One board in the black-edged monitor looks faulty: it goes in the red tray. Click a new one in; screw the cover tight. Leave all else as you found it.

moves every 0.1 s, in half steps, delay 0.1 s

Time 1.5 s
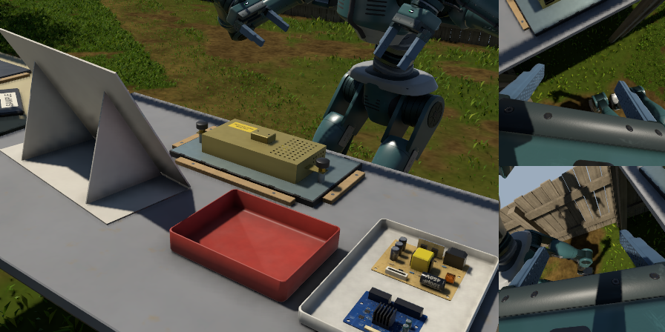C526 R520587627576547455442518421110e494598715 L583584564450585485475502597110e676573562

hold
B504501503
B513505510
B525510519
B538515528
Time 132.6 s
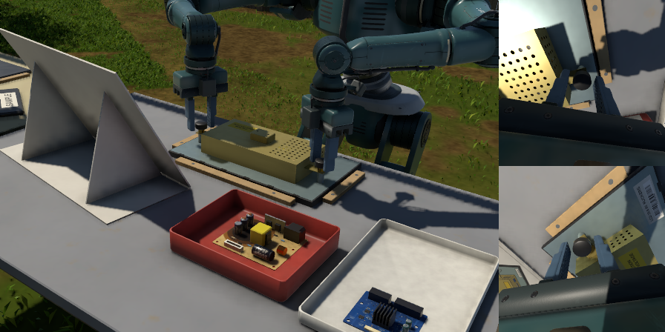C526 R477620540500600500587500550038e459565613 L540618496500600500544500410038e615556503

R500444508503488503500 L506444501501486496500
R498438516507482506509 L511438505503480497510
R496444524509474506500e498462501 L521444507503474495500e512468501
R496456532511470507512 L531456510504470493511
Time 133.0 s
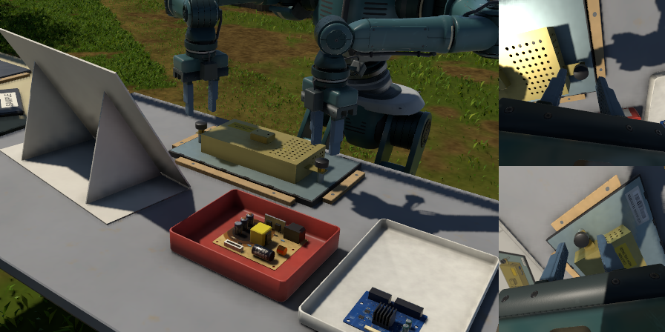C526 R477609541498600503582500557050e459560612 L541607496502600501552500415051e615552503

R493466537512468509500 L536464511504466493500
R494470540510468511513 L538468512506464493513
R494470540509466513500e494466517 L538470512508464494500
R492470539509466513513e492460523 L536470513507464496513
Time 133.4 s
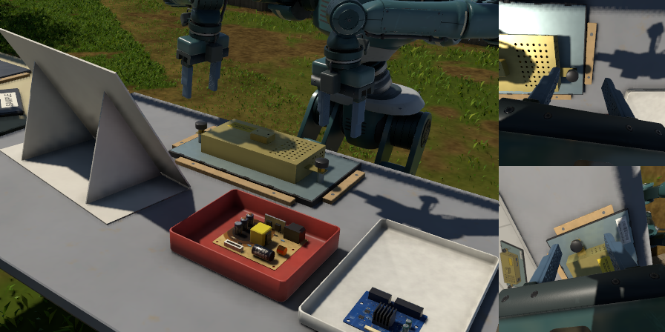C526 R475601549490599509567500574071e457554615 L548599499506600505571500430071e620547503

R492470539509468513500e494454525 L538470514507464496500
R493472537510468511508e496454524 L536472511507466496508
R494476532508474510500e498456522 L531476510505472495500
R497482522504480507500e499464518 L521482507505480497500
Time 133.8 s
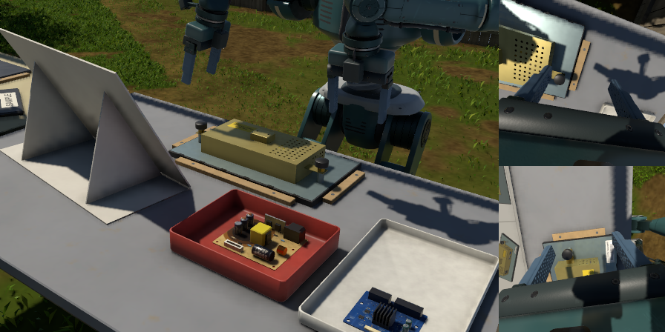C526 R474595557478597511547500588090e456545620 L556593501507599512587500451090e627545503

R497490512e502476509 L511490505502488499500
R499496504e501490504
R500500500500500500500
L500500500
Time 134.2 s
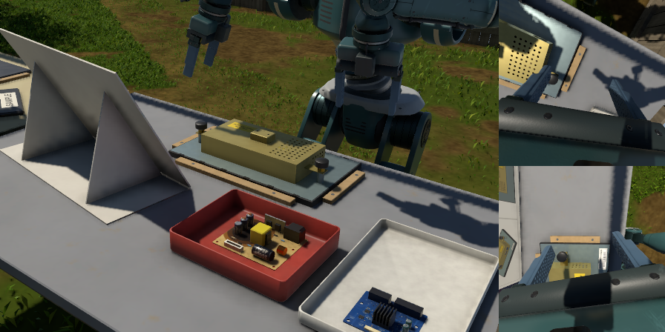C526 R473592560474596511539500592090e456540622 L559590502506599515592500460090e630544504

R500500500
hold
hold
hold
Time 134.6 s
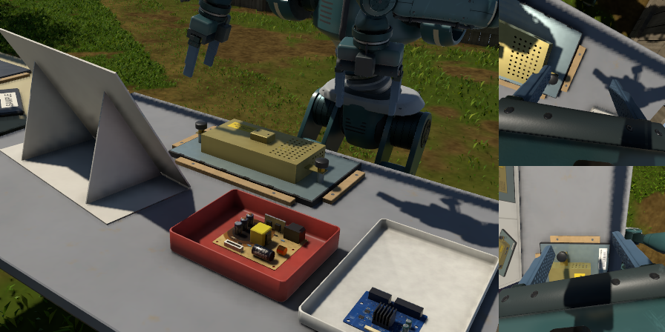C526 R473592560474596511539500592090e456540622 L559590502507599515591500460090e630544504

hold
hold
hold
